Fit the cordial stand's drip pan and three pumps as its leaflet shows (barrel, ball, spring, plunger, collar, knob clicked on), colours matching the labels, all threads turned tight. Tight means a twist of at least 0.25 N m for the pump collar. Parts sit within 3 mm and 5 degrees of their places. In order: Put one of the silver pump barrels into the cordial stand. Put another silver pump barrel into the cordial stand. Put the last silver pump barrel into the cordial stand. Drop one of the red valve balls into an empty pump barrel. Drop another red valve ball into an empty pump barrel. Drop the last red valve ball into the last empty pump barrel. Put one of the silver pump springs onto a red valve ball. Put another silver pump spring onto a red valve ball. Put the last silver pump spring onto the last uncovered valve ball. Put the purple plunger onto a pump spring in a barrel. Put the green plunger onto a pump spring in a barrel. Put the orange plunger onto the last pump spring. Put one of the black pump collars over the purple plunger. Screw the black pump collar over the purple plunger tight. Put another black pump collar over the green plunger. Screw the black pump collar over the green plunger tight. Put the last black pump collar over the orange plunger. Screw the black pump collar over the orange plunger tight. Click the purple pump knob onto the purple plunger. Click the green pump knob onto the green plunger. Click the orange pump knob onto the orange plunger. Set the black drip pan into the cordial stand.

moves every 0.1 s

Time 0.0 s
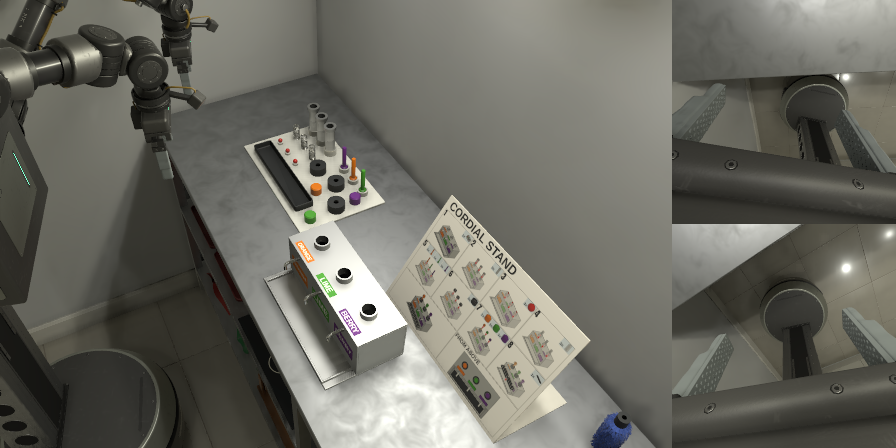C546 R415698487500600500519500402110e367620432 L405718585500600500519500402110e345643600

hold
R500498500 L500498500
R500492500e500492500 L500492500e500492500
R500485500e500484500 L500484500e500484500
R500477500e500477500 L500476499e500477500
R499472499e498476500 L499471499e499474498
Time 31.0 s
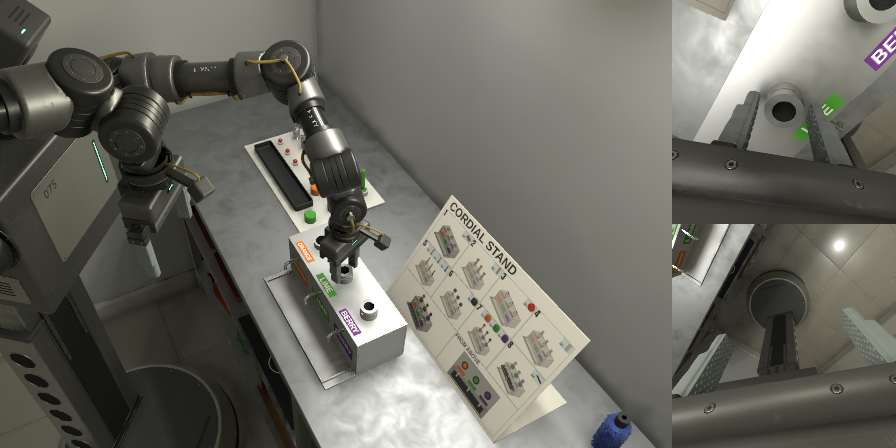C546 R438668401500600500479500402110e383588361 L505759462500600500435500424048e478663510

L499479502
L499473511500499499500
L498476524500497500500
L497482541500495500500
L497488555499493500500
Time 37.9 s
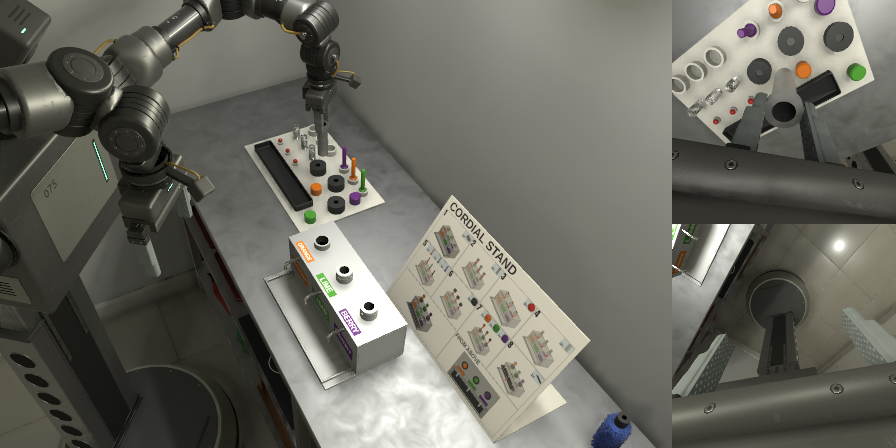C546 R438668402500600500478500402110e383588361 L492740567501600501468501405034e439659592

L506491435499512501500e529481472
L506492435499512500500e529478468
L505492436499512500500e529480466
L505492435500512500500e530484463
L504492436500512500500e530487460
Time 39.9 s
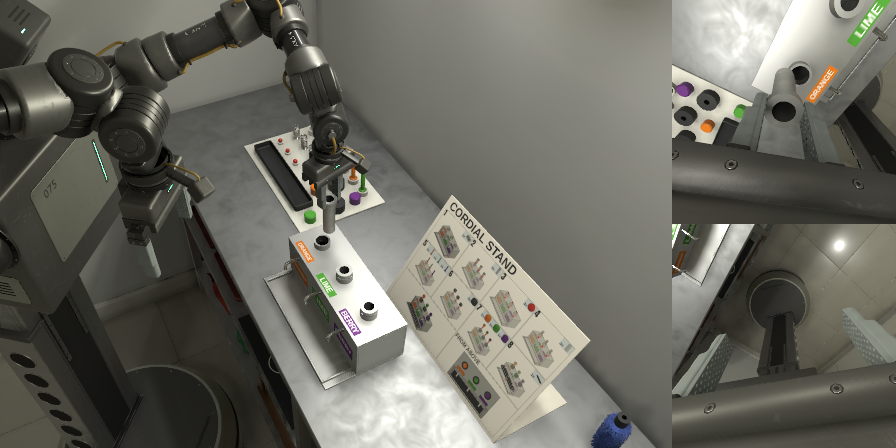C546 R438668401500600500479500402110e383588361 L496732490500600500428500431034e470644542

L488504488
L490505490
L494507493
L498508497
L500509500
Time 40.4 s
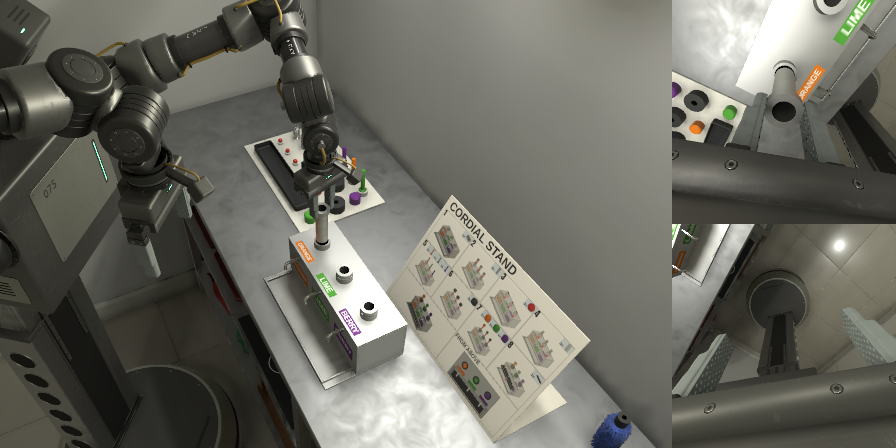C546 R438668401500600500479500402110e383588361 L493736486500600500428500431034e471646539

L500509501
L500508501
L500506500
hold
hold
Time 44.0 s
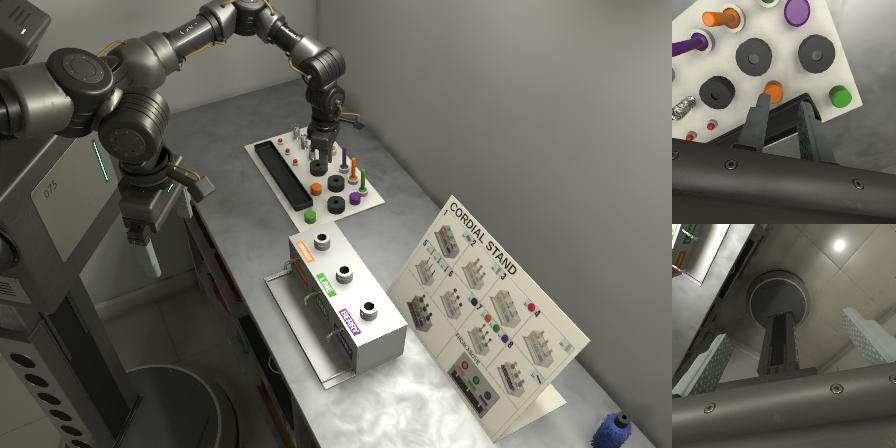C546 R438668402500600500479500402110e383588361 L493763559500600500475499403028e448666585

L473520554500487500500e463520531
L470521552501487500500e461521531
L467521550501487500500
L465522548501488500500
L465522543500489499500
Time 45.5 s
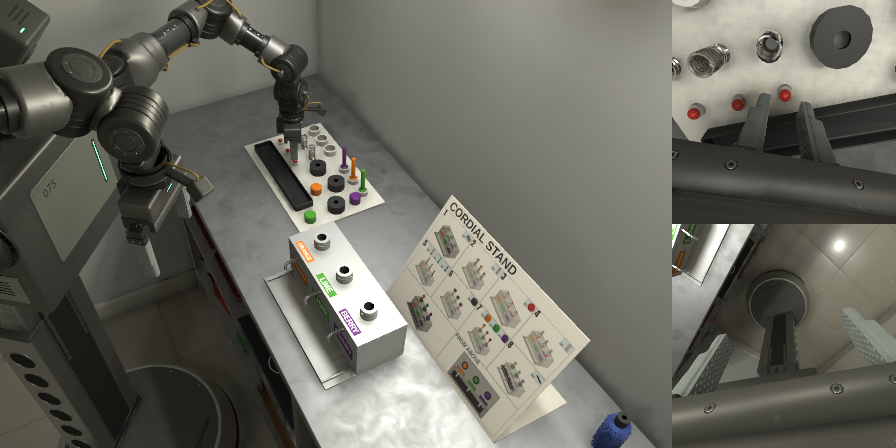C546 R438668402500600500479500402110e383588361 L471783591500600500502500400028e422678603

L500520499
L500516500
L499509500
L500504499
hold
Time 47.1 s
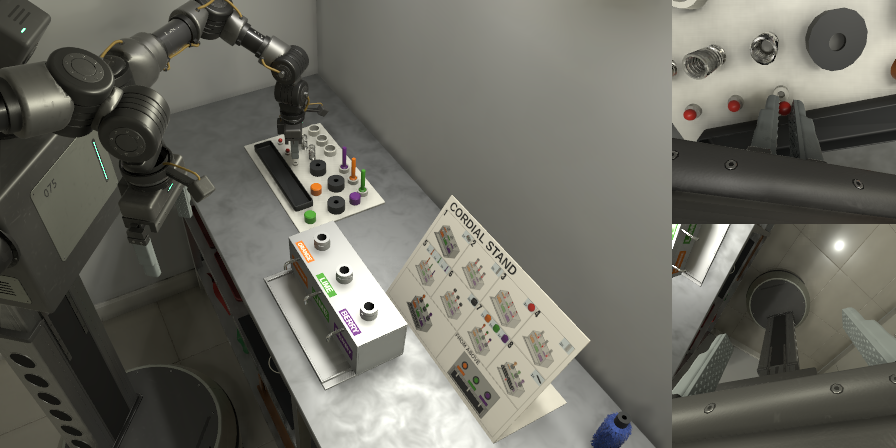C546 R438668402500600500479500402110e383588361 L472780590500600500503500400012e422678603

L516471467500503500500
L523475454500504500500
L527478446500504501500
L527481443500505501500
L526483442500505500500
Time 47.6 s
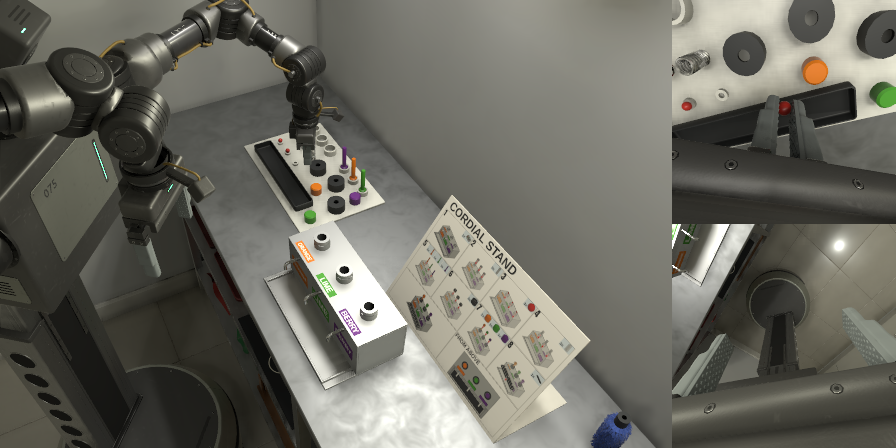C546 R438668401500600500478500402110e383588361 L482769567500600500496500400012e434675597

L525485441500505500500
L525486441500505500500e542490468
L524487441500505500500e542488463
L524488441500505500500
L523488440499505500500
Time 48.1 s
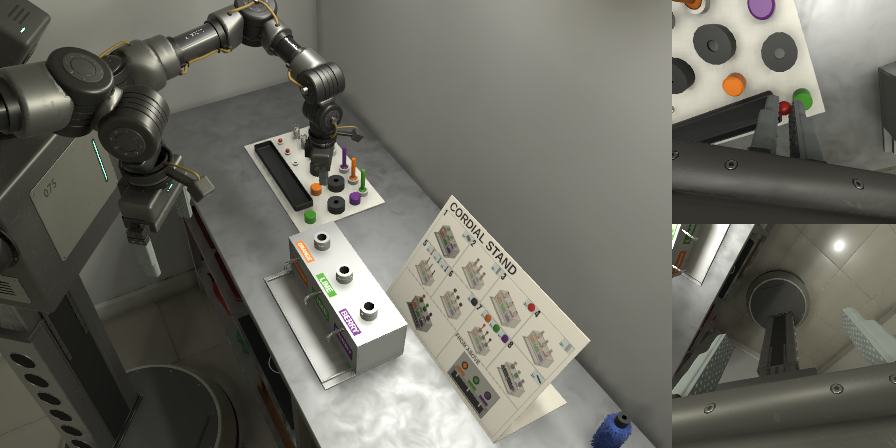C546 R438668402500600500479500402110e383588361 L494763539500600500488500401012e453670581

L522489439499505500500
L522489439499505500500
L521490440500505500500e532491448
L521490439500505500500e529483445
L520490439500505499500e525484444
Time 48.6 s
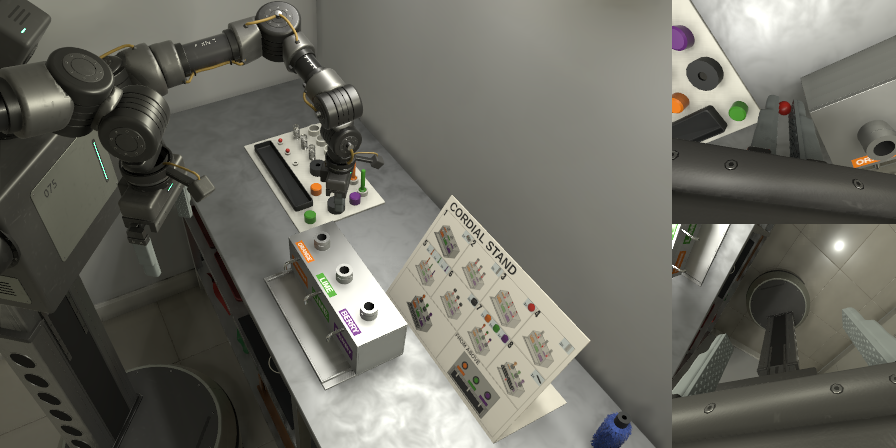C546 R438668402500600500479500402110e383588361 L504758510500600500480500402012e469667557

L519490438500505499500
L518491438500505500500
L517491438500505500500
L516492438500505500500
L516492437500505499500e508497436
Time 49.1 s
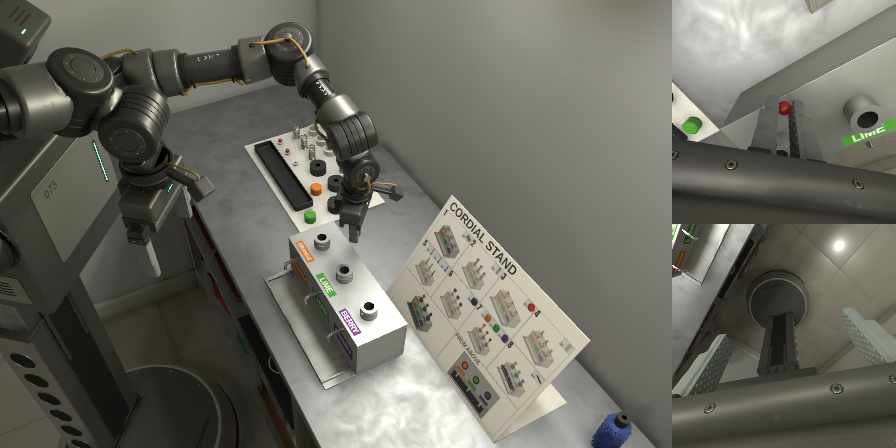C546 R438668402500600500479500402110e383588361 L512754481500600500472500404012e477664529

L515493436500505499500e504498431
L514493436500505499500e499498429
L513494438499505500500
L512495441499505500500
L510497451500504500500
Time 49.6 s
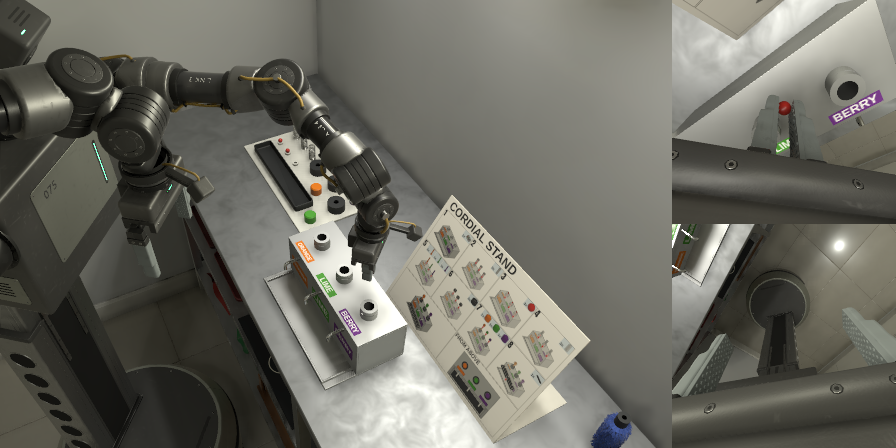C546 R438668401500600500479500402110e383588361 L518751451499600500464499407012e476665496

L507499464500503499500
L504500481
L501500493
hold
hold
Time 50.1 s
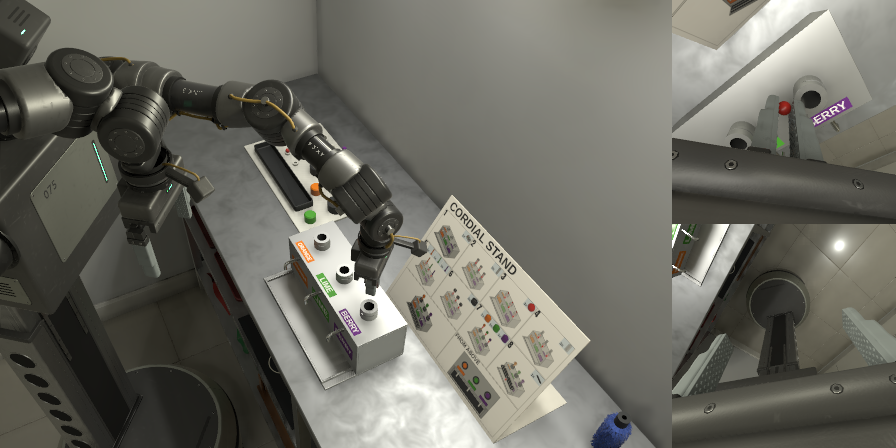C546 R438668402500600500479500402110e383588361 L520751444500600500462500407012e472667482

hold
L498502492
L496504485
L494506480
L495505482
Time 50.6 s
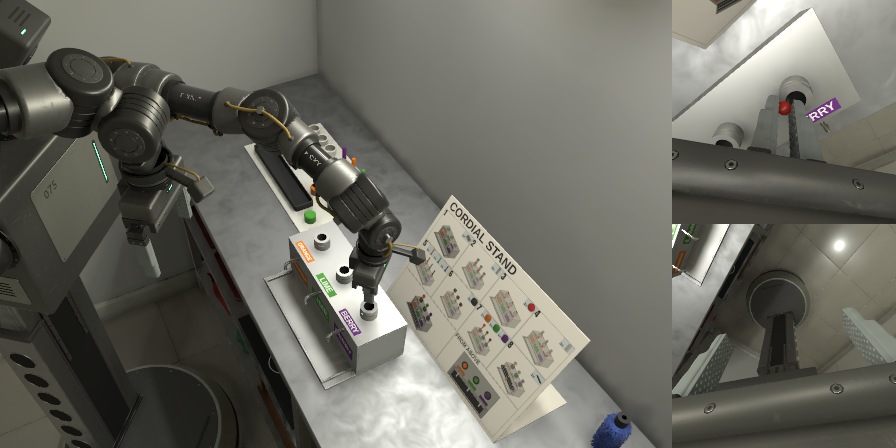C546 R438668401500600500478500402110e383588361 L518753439500600500462500407012e471669478

L497506488
L499506496
L500507500
L500506501500500500516
L500504500
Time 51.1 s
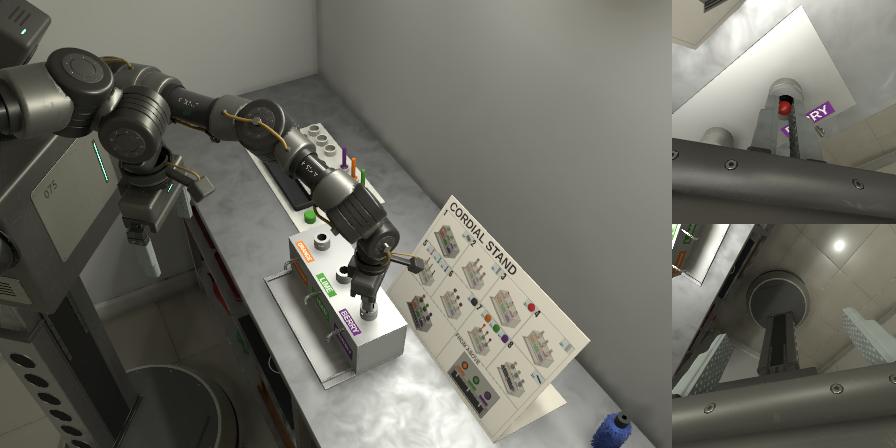C546 R438668402500600500479500402110e383588361 L518756437500600500462500407018e469672474

hold
hold
hold
hold
hold
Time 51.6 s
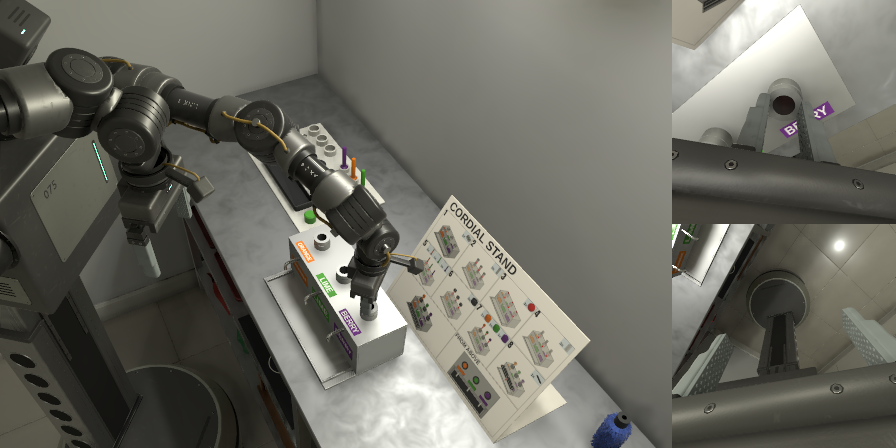C546 R438668401500600500479500402110e383588361 L518756437500600500462500407028e469672474

hold
hold
L500500500
hold
L500496501
L500487503
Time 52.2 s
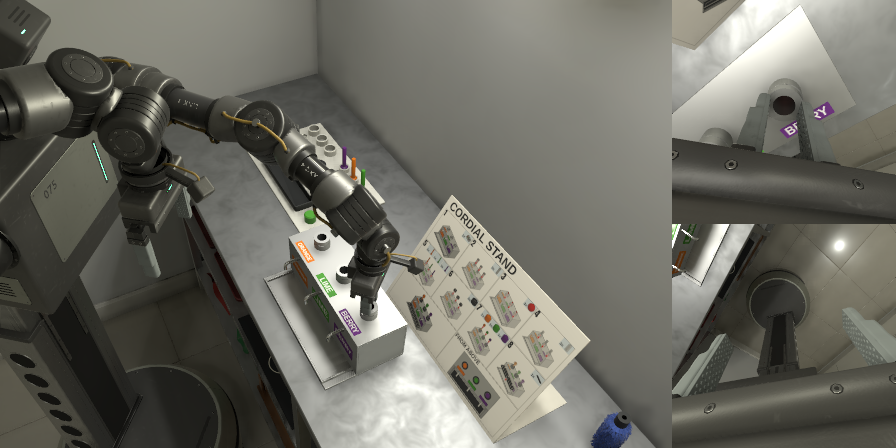C546 R438668401500600500479500402110e383588361 L518756437500600500462500407028e469672474

L499482512
L497483526500498500500
L495489542500497500500e519480559
L495494554500496500500e517479568
L493500560500496501500e512481570
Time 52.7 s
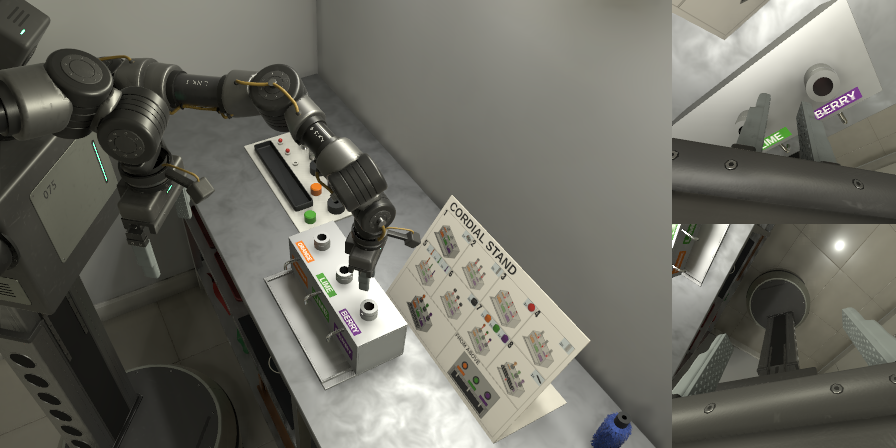C546 R438668401500600500478500402110e383588361 L517749451501600500465500406028e476663494

L491504562500496501500
L489506561500496501500
L488507560500496500500
L488508560500495500500
L487509560500495500500
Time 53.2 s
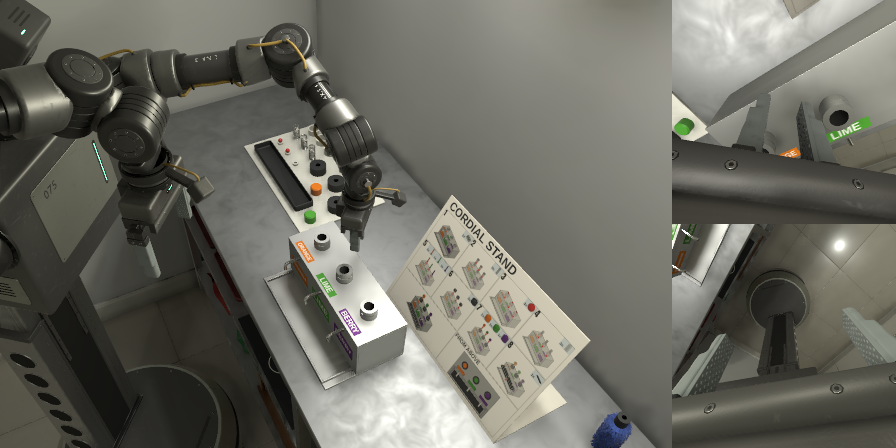C546 R438668401500600500478500402110e383588361 L512752480501600500472500404028e477661526

L486510560500495501500e490502555
L485511560500496501500
L484510559500496500500
L483511559500496500500
L482511559500496500500
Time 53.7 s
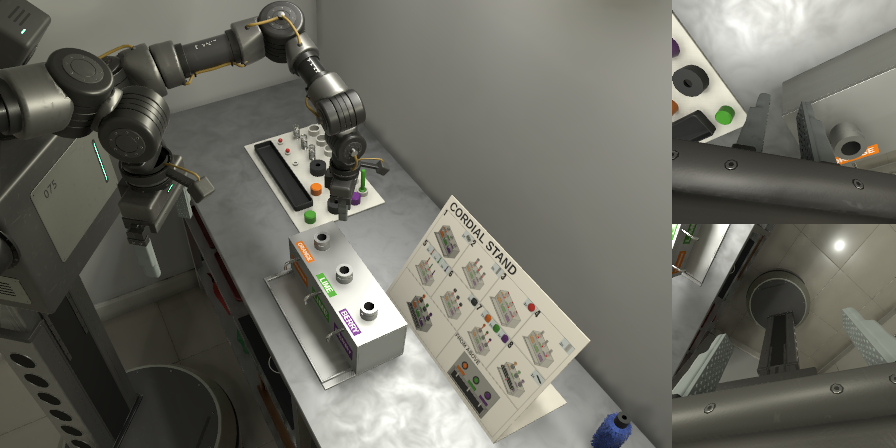C546 R438668401500600500479500402110e383588361 L505757508501600500479500402028e471663553

L482512558500496501500
L481512558501496501500
L480512557501496500500
L479512557500496500500
L478512557500496500500
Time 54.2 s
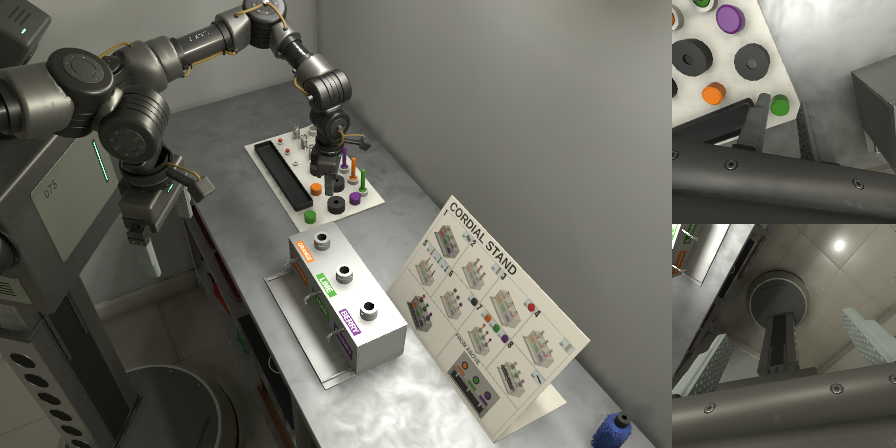C546 R438668401500600500479500402110e383588361 L496763536500600500485500401028e458668575

L477513557500495500500
L477513557500495500500
L477513556500496500500e463506532
L476513555501496500500
L474513554501496500500
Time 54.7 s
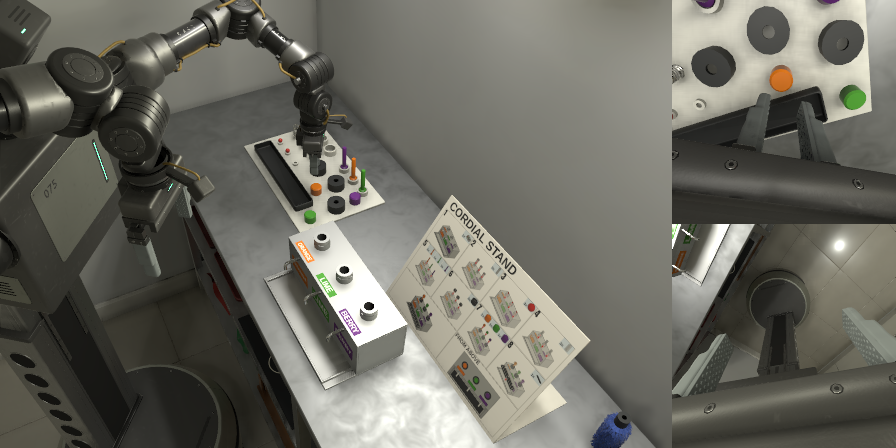C546 R438668402500600500479500402110e383588361 L486769563500600500492500400028e440672592

L473513555500496500500
L473513555500496500500
L473513555500496500500
L472513553501496500500
L472513552501496500500
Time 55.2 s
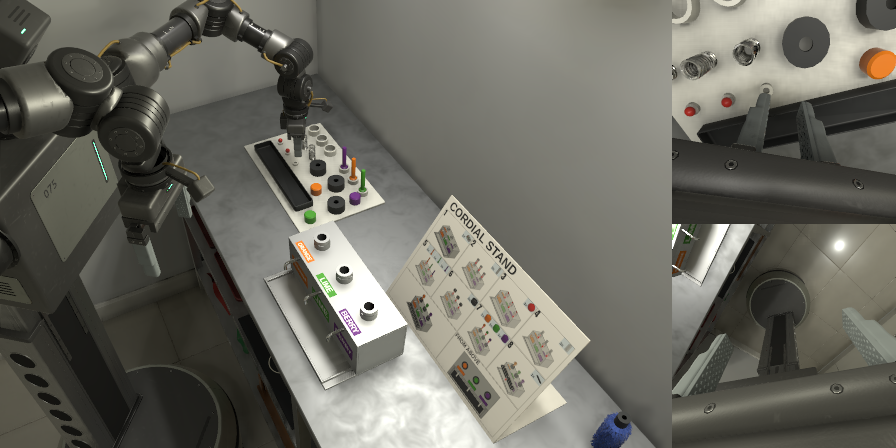C546 R438668402500600500479500402110e383588361 L473775589500600500499500400028e422676603

L475511544501497500500
L480508535500497500500
L487505522
hold
L499500503
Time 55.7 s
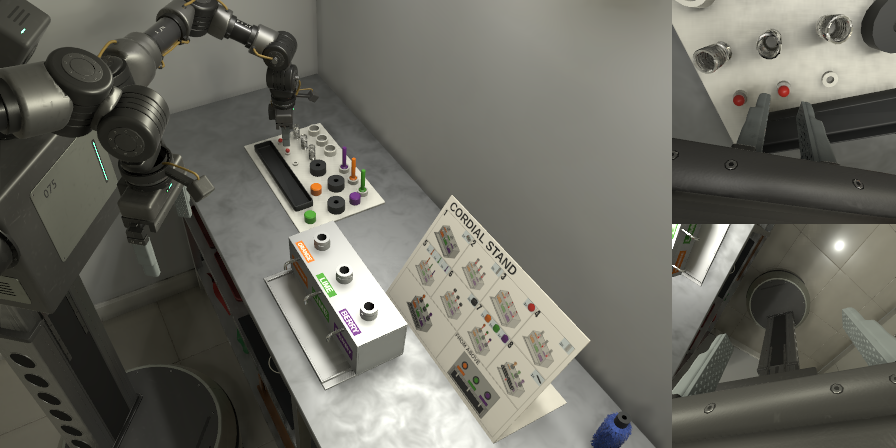C546 R438668402500600500479500402110e383588361 L464779604500600500503500400028e412678606

hold
hold
L500508499
L500516499
L500522500
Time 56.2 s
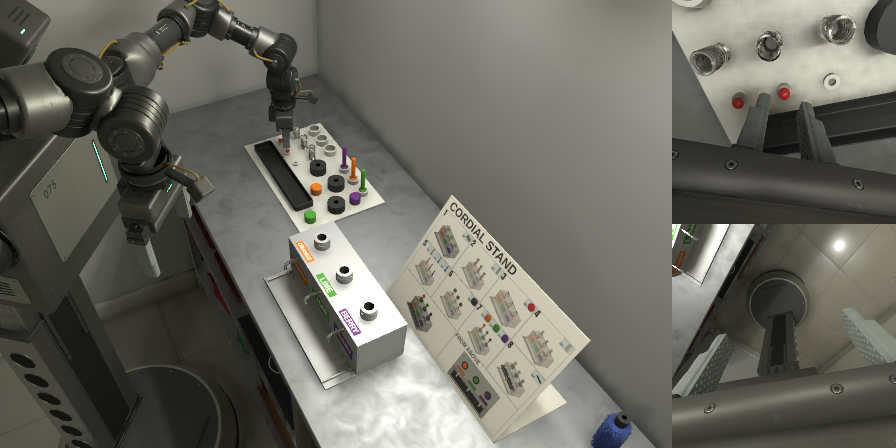C546 R438668402500600500479500402110e383588361 L464782604500600500503500400028e414679606

L501521500
L500516500
L500510499
hold
hold
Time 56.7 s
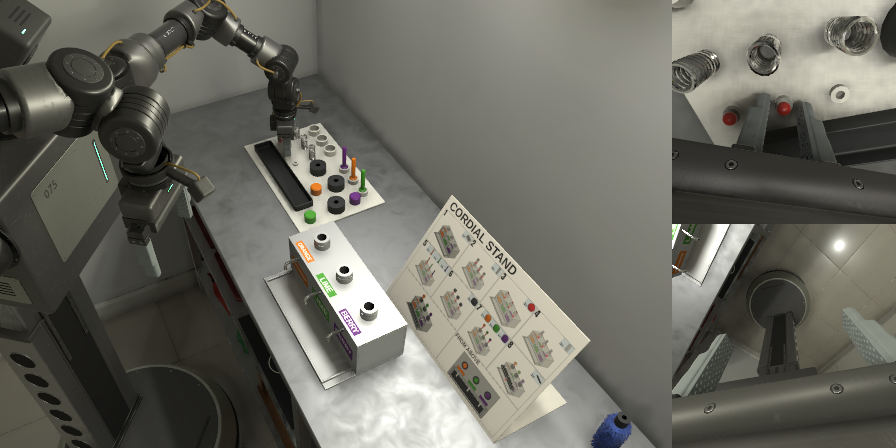C546 R438668402500600500479500402110e383588361 L465789603500600500503500400028e417680605

hold
L500500500500500500472
hold
hold
hold
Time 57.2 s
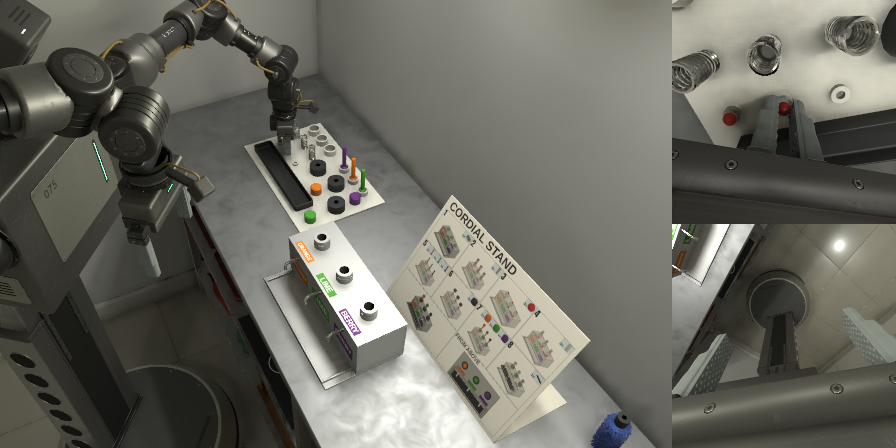C546 R438668402500600500479500402110e383588361 L465789604500600500503500400012e417680605

hold
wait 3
L499488500
L500477499
L505470493500501500500
L511471484500502500500
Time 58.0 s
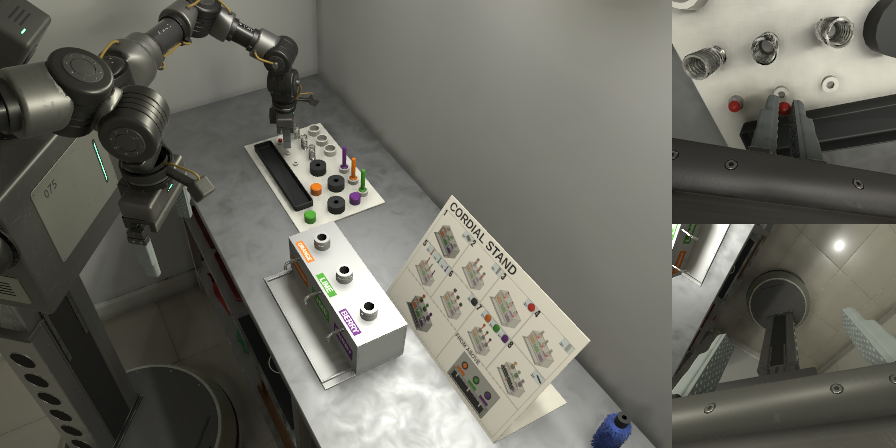C546 R438668402500600500479500402110e383588361 L466781602500600500502500400012e414679606

L521472471500504500500
L529475459500506500500
L533479450500507501500
L533482447500508501500
L532484446500508500500
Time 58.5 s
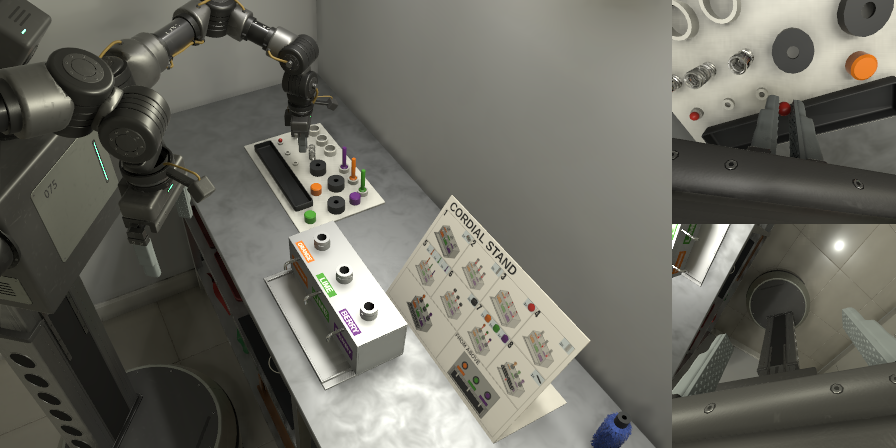C546 R438668402500600500478500402110e383588361 L479770582500600500492500400012e425676601

L531485445500508500500
L529486444500508500500
L528487443500508500500
L527488442499508500500
L526489441499508500500
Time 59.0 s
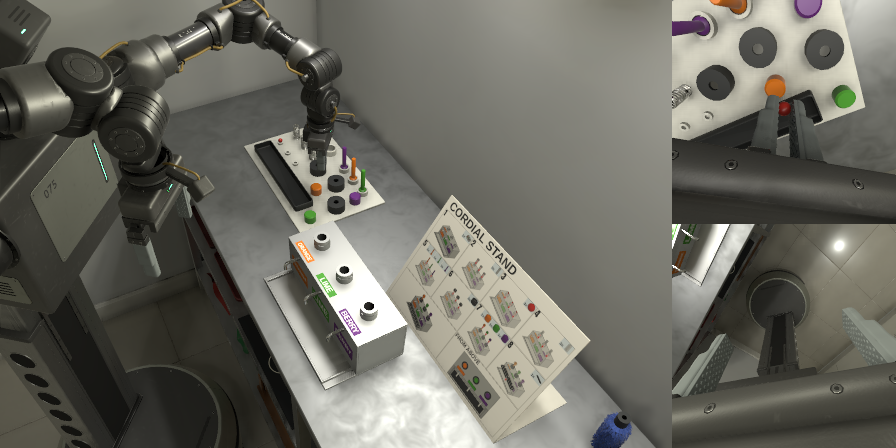C546 R438668402500600500479500402110e383588361 L492764555500600500479500402012e445673589

L523490441499508500500e539487461
L522490441500508500500e538486459
L520489440500508500500
L518490439500508500500e533491455
L516491438500509500500e531487451
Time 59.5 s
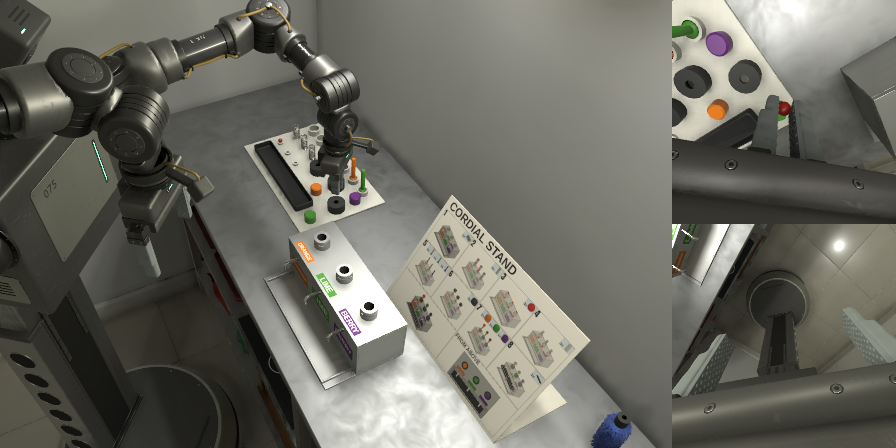C546 R438668402500600500478500402110e383588361 L502759526500600500466500406012e462668569

L515491438500509499500e528488450
L513491438500508499500e524491451
L511491437499508500500e521494451
L509492437499508500500e519494447
L507492437500509500500e516495447
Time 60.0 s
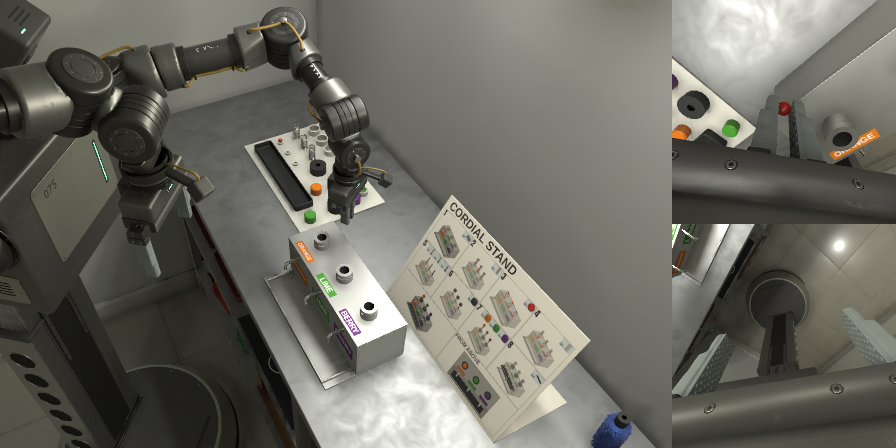C546 R438668402500600500479500402110e383588361 L508755497500600500454500411012e474664545

L505492436500509500500
L503493436500509500500
L501493437500508500500
L499494440500507499500
L498495451500506499500
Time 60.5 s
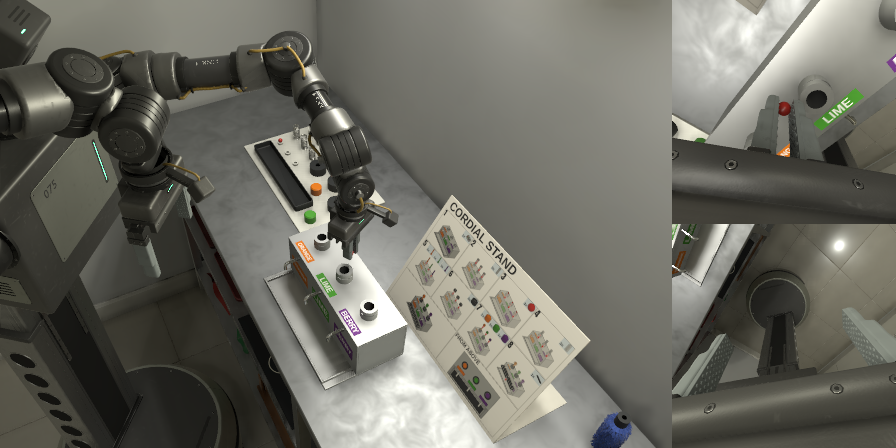C546 R438668401500600500479500402110e383588361 L508752467500600500442500419012e478663518

L498497464500505500500
L498498481
L499499493499501500500
hold
hold
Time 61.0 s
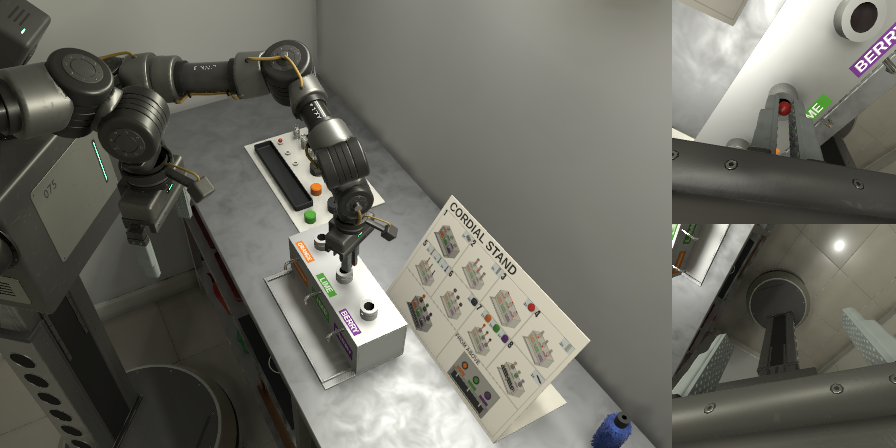C546 R438668402500600500479500402110e383588361 L508751460500600500439500421012e478663510

hold
L495504503e500498503
L491507505
L492509506
L496508503
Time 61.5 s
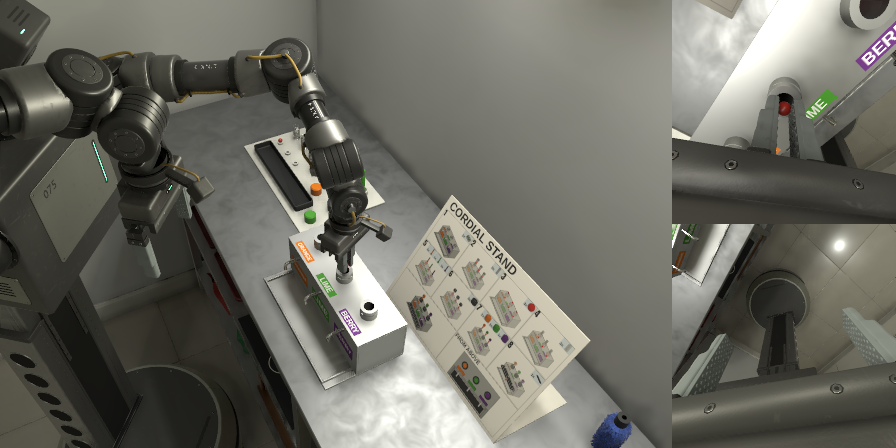C546 R438668401500600500478500402110e383588361 L505754462500600500439500420012e478663512

L499507501
L500506500500500500516
hold
hold
L500500500
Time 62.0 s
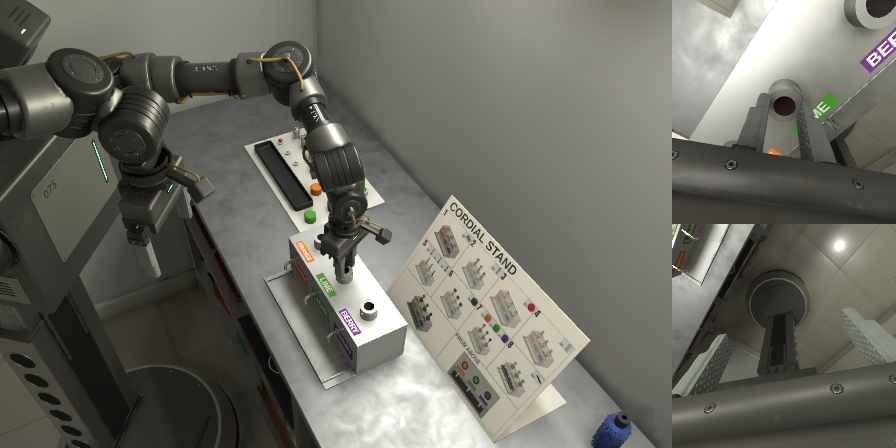C546 R438668401500600500478500402110e383588361 L505756462500600500439500420028e478665512

hold
hold
hold
hold
hold
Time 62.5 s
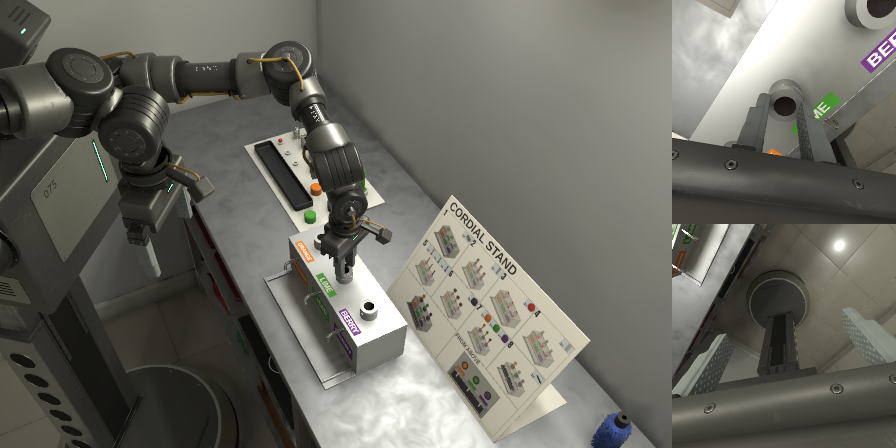C546 R438668401500600500479500402110e383588361 L505756462500600500439500420028e478665512

hold
hold
hold
hold
L500491501
L500483505e498484504
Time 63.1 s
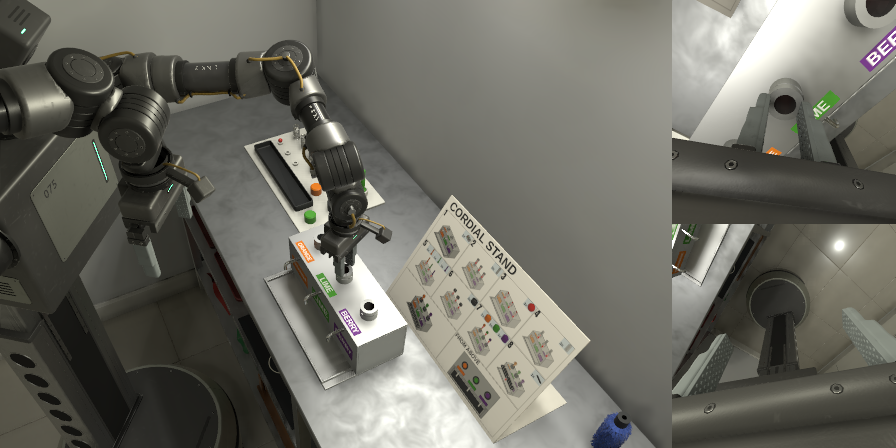C546 R438668401500600500479500402110e383588361 L505754462500600500439500420028e478664512

L501481519500498500500e497477515
L502485535500496500500
L503492550500493500500
L503498559500492500500
L501504563500492500500
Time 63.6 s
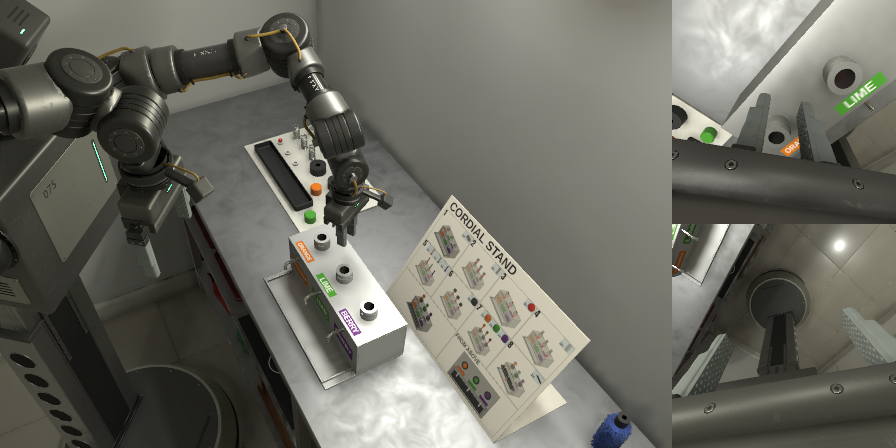C546 R438668401500600500479500402110e383588361 L507749482501600500447500415028e477658527

L500506563500492500500e489500554
L497507561500492501500
L496507561500492501500
L493509562501492500500
L492511562501492500500
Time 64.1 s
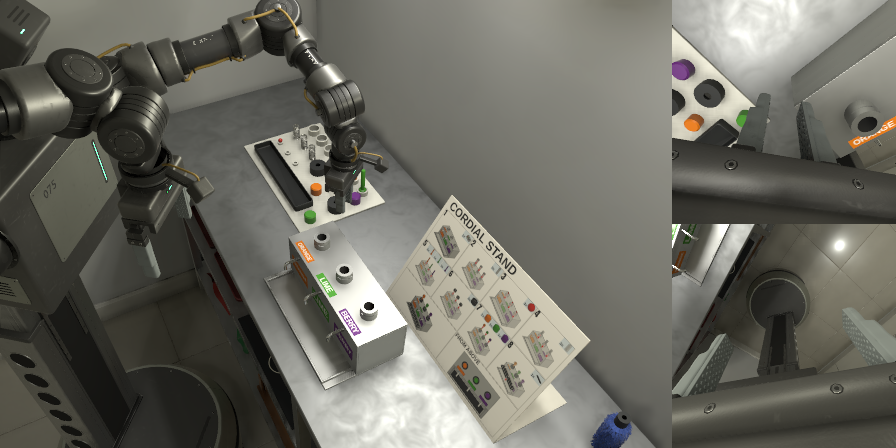C546 R438668401500600500478500402110e383588361 L505753511500600500458500409028e470660552

L490512562500492500500
L489512561500492500500
L486512560500492500500
L484512559500492500500
L482512558500492500500
